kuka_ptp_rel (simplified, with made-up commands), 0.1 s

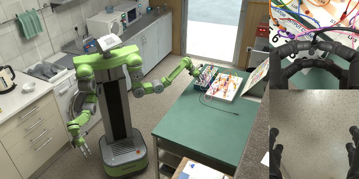R joints 26 -36 93 57 113 157 58, 396 -342 751, -2 3 -100, 87 48 0, 126, tips 18 -74 147, 18 74 147, -18 74 147, -18 -74 147. L joints 87 1 77 56 40 -118 120, 117 772 923, 4 61 -79, 98 -20 -10, 6, tips 18 12 130, 18 -11 131, -18 -6 130, -18 5 129. Torso joints 520. Base. Camera 1692 -176 2111, -80 17 -57, 27 96 -9

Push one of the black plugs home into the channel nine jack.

R: PTP_REL {A1 -0.01, A2 -0.30, A3 0.98, A4 -0.68, A5 0.04, A6 -0.05, A7 0.06}
L: PTP_REL {A1 0.44, A2 -0.26, A3 -1.08, A4 0.91, A5 -0.70, A6 1.84, A7 1.80}
L: GRIP(0.0)
L: SET_thumb({thumb_x 0.0, thumb_y -1.0, thumb_z -1.1})
L: SET_index({index_x 0.0, index_y 1.5, index_z -1.0})
L: SET_middle({middle_x 0.0, middle_y 1.6, middle_z -1.2})
L: SET_ring({ring_x 0.0, ring_y -1.1, ring_z -1.2})
SET_torso({t1 -2.4})
